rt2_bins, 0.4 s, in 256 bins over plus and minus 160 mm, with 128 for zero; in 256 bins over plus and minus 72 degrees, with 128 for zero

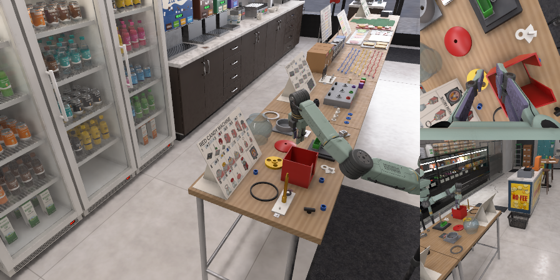R 794 -35 183, 0 -26 -96, -88 46 -12, 25. Base. Camera 503 1302 998, 43 -73 -53, -87 -49 -3

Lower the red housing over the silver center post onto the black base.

0 142 176 128 124 141 165 202 128 128 128
